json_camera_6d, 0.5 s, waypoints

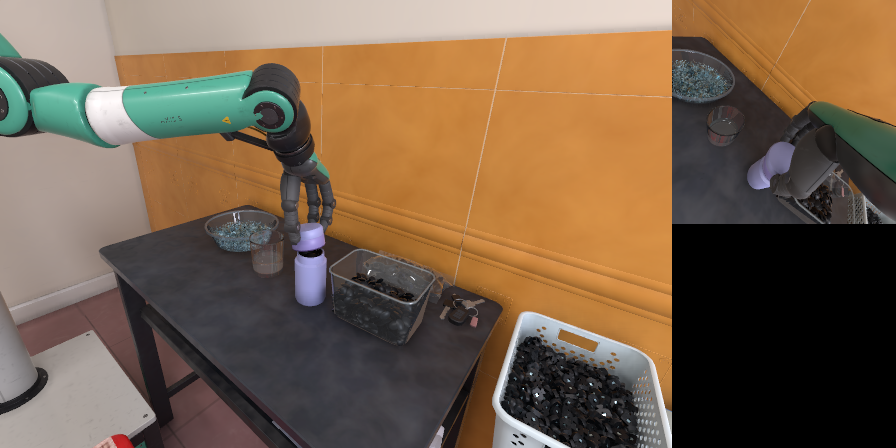R -59 8 641, -3 94 34, 44 -29 85, 56, tips 21 18 153, 30 95 155, 5 94 154. Camera 428, 3 -92 -40
{"arm": {"position": [-0.059, 0.008, 0.641], "rotation": [-0.896, -0.178, 0.407, 0.442, -0.289, 0.849], "gripper": 0.056, "thumb": [0.021, 0.018, 0.153], "index": [0.030, 0.095, 0.155], "middle": [0.005, 0.094, 0.154]}}

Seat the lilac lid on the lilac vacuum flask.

{"arm": {"position": [-0.060, 0.011, 0.645], "rotation": [-0.908, -0.173, 0.382, 0.418, -0.296, 0.859], "gripper": 0.041, "thumb": [0.023, 0.050, 0.146], "index": [0.029, 0.073, 0.150], "middle": [0.006, 0.083, 0.152]}}
